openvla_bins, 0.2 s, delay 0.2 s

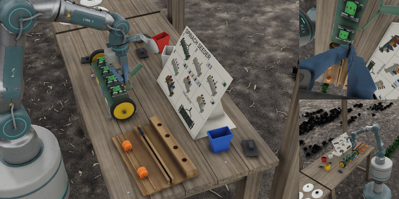R -105 -87 1686, 7 76 65, 93 -28 23, 4. Base. Camera 1196, -5 -76 -64

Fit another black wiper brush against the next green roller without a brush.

117 119 155 129 130 128 0 128 128 128
